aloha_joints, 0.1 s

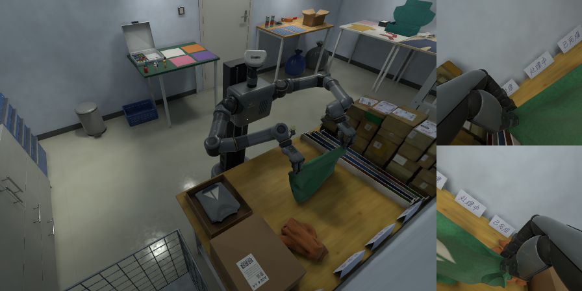R joints 54 59 -47 123 33 -83 71, 614 -129 236, 27 0 -96, 96 -4 27, 0, tips 17 36 124, 24 51 125, 6 54 126, -13 48 121. L joints 71 87 -60 106 -114 52 -135, 628 239 236, 27 -1 -96, -96 3 -27, 0, tips 17 -36 125, 24 -51 125, 6 -50 125, -13 -47 121. Torso joints 546. Base. Camera 1049 -859 1103, -63 38 -68, 52 85 0
[1.231, 1.519, -1.041, 1.845, -1.981, 0.899, -2.353, 0.00, 0.017, -0.036, 0.125, 0.024, -0.051, 0.125, 0.006, -0.050, 0.125, -0.013, -0.047, 0.121, 0.948, 1.031, -0.827, 2.151, 0.573, -1.449, 1.233, 0.00, 0.017, 0.036, 0.124, 0.024, 0.051, 0.125, 0.006, 0.054, 0.126, -0.013, 0.048, 0.121, 0.546, 0.000, 0.000, 0.000]

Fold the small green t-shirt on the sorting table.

[1.195, 1.555, -1.053, 1.910, -1.990, 0.893, -2.318, 0.00, 0.021, -0.068, 0.110, 0.022, -0.032, 0.117, 0.006, -0.041, 0.120, -0.013, -0.047, 0.121, 0.909, 1.056, -0.848, 2.212, 0.572, -1.459, 1.272, 0.00, 0.020, 0.066, 0.110, 0.022, 0.032, 0.116, 0.006, 0.043, 0.120, -0.012, 0.048, 0.120, 0.546, 0.000, 0.000, 0.000]
